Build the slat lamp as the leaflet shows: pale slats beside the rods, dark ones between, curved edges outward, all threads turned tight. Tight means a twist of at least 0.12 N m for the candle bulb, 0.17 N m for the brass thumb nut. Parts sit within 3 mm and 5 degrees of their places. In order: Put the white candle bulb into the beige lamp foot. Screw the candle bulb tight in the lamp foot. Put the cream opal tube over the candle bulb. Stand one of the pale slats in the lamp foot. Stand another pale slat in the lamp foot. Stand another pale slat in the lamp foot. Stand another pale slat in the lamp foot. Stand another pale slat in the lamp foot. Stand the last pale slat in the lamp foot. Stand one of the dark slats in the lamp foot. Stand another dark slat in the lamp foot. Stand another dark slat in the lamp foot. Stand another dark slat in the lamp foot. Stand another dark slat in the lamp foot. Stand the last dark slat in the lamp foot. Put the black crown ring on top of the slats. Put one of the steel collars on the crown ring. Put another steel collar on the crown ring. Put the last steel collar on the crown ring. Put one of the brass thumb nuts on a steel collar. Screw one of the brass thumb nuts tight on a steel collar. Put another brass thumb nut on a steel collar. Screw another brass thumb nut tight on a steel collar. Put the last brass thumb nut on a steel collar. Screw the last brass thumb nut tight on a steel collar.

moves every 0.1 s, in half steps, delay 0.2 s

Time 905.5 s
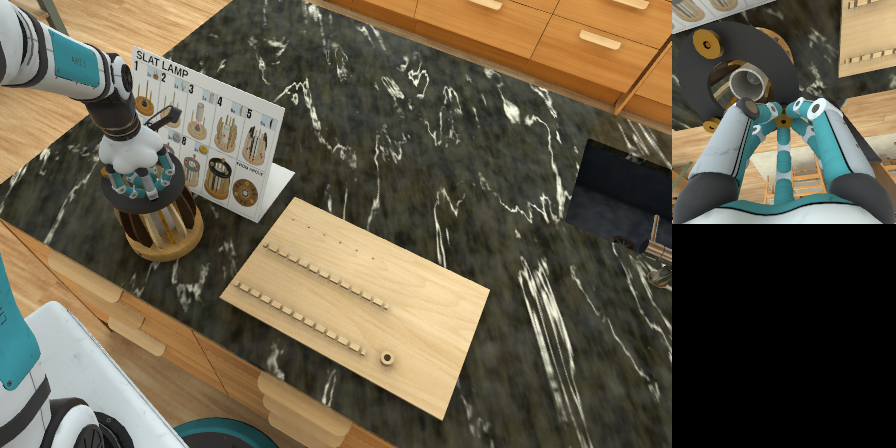C557 R418678384500600499493499400020t500482647i516495646m510514647r489515647l484494647e427549307

R501506497
R501504497
R501502497
hold
Rt499509495l513506492
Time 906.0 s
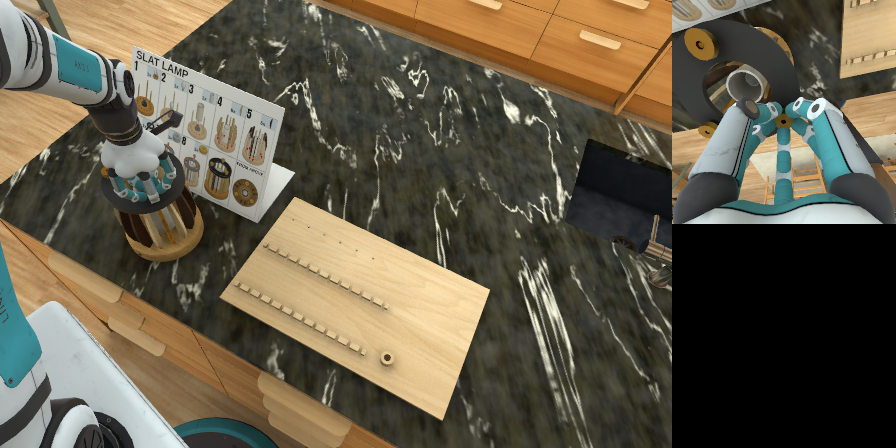C557 R418680384500600499493499400020t500482647i516495646m510514647r489515647l484494647e427550308

hold
hold
hold
R500500496
R500502496500506500500
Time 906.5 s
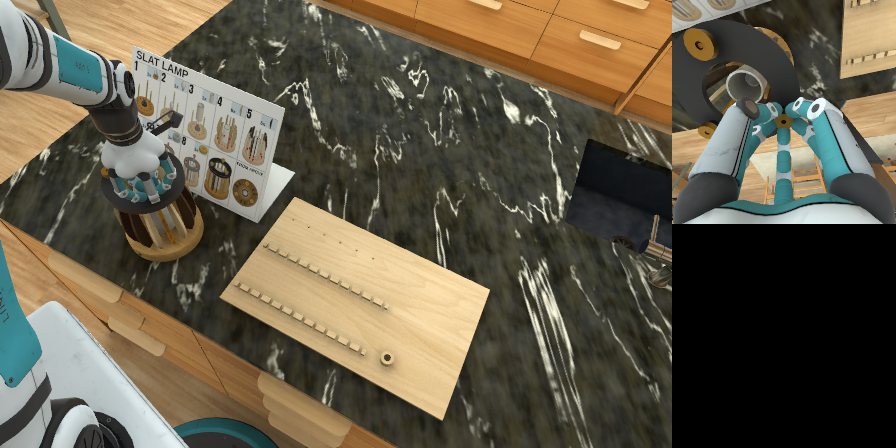C557 R418680384500600500493500400019t500483647i516495646m510514647r489515647l483495647e427550308

R501502497500544500500
R501500497500584500500t499508496r507489493
R501498497502602499500t499508496l514504493
R501498497500606500500
R501498497500608500500
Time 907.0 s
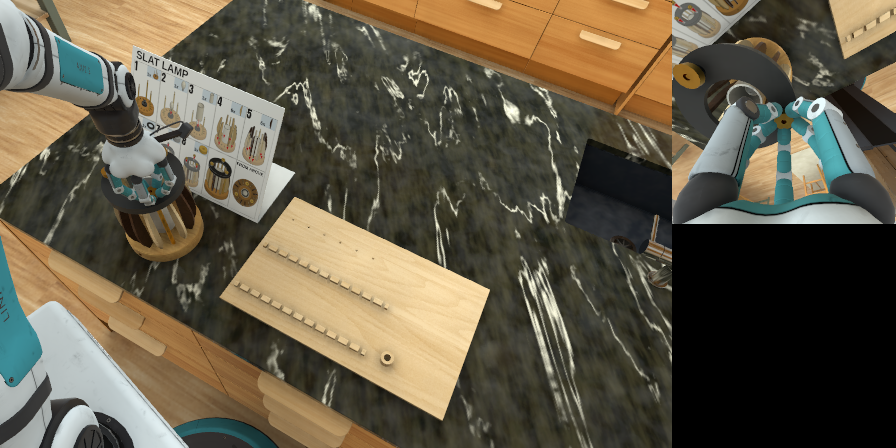C557 R418681383500600500445500417019t500483647i516494646m511514647r490515647l483496647e427550308

R501498497500608500500
R501498497500606500500
R501498497500606500500t499508496i492505495r504488494l514503493
R501498497499608498500
R501498497499608498500
